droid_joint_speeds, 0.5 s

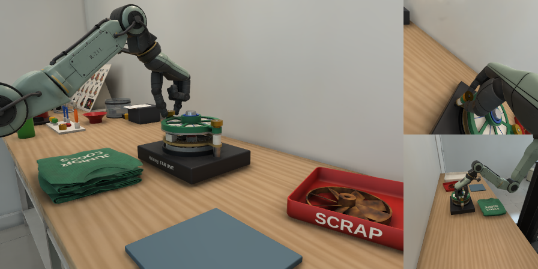R joints 9 20 108 -1 -90 1, 667 -76 137, 0 0 -100, 98 -18 0, 12, tips 15 34 149, 22 77 151, 9 54 84, -14 50 75. Torso joints 646. Base. Camera 81 -676 269, 75 62 -24, 63 -77 -2

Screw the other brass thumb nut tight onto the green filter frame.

[0.00, 0.00, 0.00, 0.00, 0.00, 0.00, 0.83, -0.002, -0.026, 0.004, -0.004, 0.028, 0.005, 0.000, 0.000, 0.000, 0.000, 0.000, 0.000, 0.000, 0.000, 0.000, 0.000]
